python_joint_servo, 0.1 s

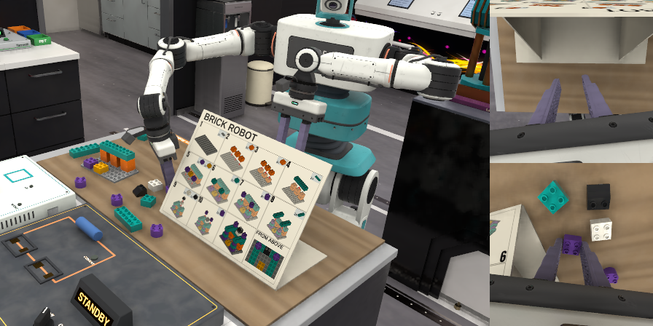R joints 83 38 -97 70 -80 82 67, 519 -247 30, -17 13 -98, -60 -80 0, 34. L joints 101 28 -92 108 -91 87 75, 451 70 187, 21 -2 -98, -9 -100 0, 41. Torso joints 397. Base. Camera 1528 542 748, -79 -43 -44, -51 86 6
right.servo_j([1.453, 0.666, -1.697, 1.216, -1.392, 1.432, 1.165])
right.gripper.move(0.034)
left.servo_j([1.765, 0.484, -1.602, 1.890, -1.591, 1.519, 1.317])
left.gripper.move(0.041)
torso.move(0.397)
base.move(0.000, 0.000, 0.000)

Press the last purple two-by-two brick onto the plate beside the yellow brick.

right.servo_j([1.453, 0.667, -1.697, 1.217, -1.392, 1.432, 1.165])
right.gripper.move(0.015)
